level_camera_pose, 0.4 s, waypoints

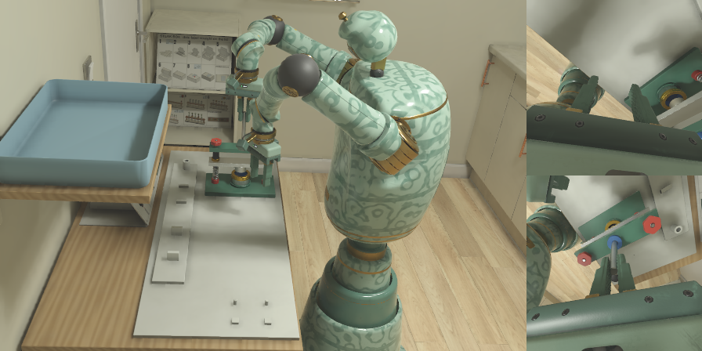R -9 708 1580, 1 100 1, -98 0 21, 11. L 47 821 1420, 0 100 0, -58 0 82, 48. Base. Camera 964, 3 50 87, 100 -7 0
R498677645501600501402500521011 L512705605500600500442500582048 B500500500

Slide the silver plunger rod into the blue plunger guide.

R498678645501600501402500521000
